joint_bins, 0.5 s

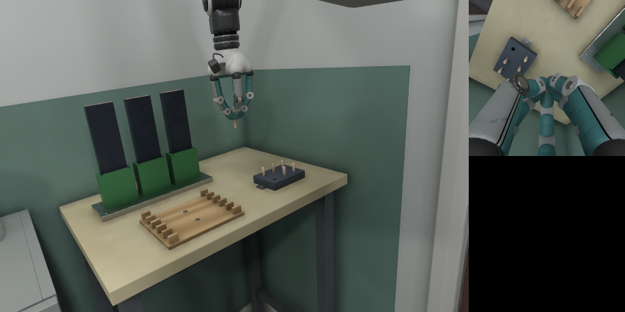R joints 44 54 85 0 41 -3, 494 -418 192, -1 0 -100, 76 -65 -1, 2, tips 0 -9 146, 8 -3 147, 5 7 147, -5 7 147, -9 -3 146. Torso joints 861. Base. Camera 86 246 337, 51 -80 -31, -86 -50 -10

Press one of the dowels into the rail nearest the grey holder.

106 127 83 128 174 150 15 128 128 128 129 129 128 128 128 128 128 128 128 128 128 128 128 128 128 128
